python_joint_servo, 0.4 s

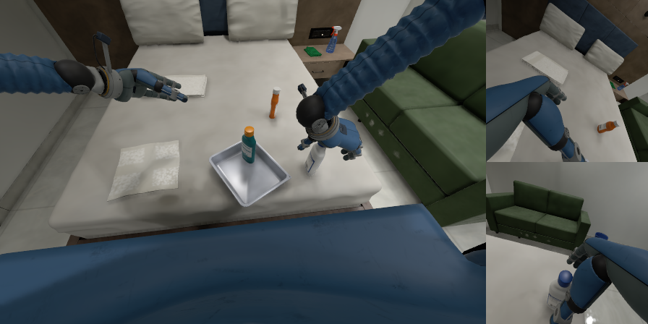R joints 123 28 29 129 76 80 16, 527 -389 189, 30 -6 -95, -13 -99 2, 144, tips 26 -10 198, 37 160 199, 7 160 199, -22 161 194. L joints 113 51 47 105 66 12 -58, 766 172 320, 11 -85 -52, -90 -30 31, 154, tips 26 17 196, 37 -167 199, 7 -168 200, -22 -169 194. Torso joints 130. Camera 92 -8 734, 58 -7 -81, -12 -99 0
right.servo_j([2.143, 0.495, 0.510, 2.250, 1.327, 1.389, 0.273])
right.gripper.move(0.144)
right.move_thumb(0.026, -0.010, 0.198)
right.move_index(0.037, 0.160, 0.199)
right.move_middle(0.007, 0.160, 0.199)
right.move_ring(-0.022, 0.161, 0.194)
left.servo_j([1.977, 0.887, 0.827, 1.827, 1.152, 0.210, -1.005])
left.gripper.move(0.154)
left.move_thumb(0.026, 0.017, 0.196)
left.move_index(0.037, -0.167, 0.199)
left.move_middle(0.007, -0.168, 0.200)
left.move_ring(-0.022, -0.169, 0.194)
torso.move(0.130)

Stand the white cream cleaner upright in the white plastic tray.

right.servo_j([2.102, 0.481, 0.503, 2.224, 1.304, 1.376, 0.289])
right.gripper.move(0.116)
right.move_thumb(0.026, 0.004, 0.198)
right.move_index(0.037, 0.142, 0.200)
right.move_middle(0.007, 0.143, 0.199)
right.move_ring(-0.022, 0.146, 0.194)
